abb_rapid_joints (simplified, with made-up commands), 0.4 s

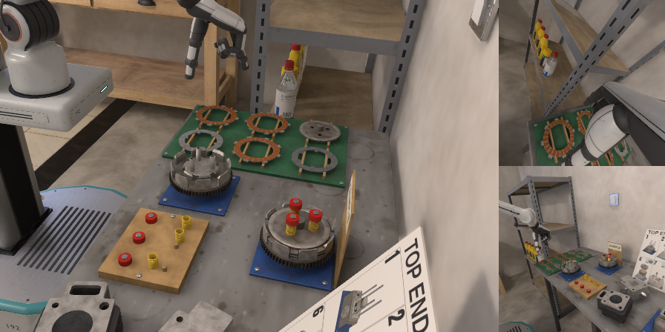R joints 13 1 118 28 52 -93, 562 7 955, 0 0 -100, 77 64 0, 92, tips 22 -11 176, 22 144 178, 9 62 105, -14 57 93, -30 55 84. Torso joints 436. Camera 804 -1033 1374, -12 82 -56, 98 17 5
MoveAbsJ [12.8,0.7,118.0,28.4,52.4,-92.7], v10, fine, tool0;
g_MoveTo 92.5;
Set_thumb [21.6,-10.8,176.4];
Set_index [21.5,144.2,177.6];
Set_middle [8.6,61.7,105.1];
Set_ring [-13.7,56.9,93.2];
Set_little [-30.4,55.3,84.2];
Set_torso [435.8];

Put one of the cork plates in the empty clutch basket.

MoveAbsJ [12.9,0.6,117.9,28.5,52.5,-92.8], v10, fine, tool0;
g_MoveTo 92.2;
Set_thumb [21.5,-10.1,177.0];
Set_middle [8.6,61.7,105.0];
Set_ring [-13.9,56.9,93.2];
Set_little [-30.2,55.4,84.1];
Set_torso [429.9];
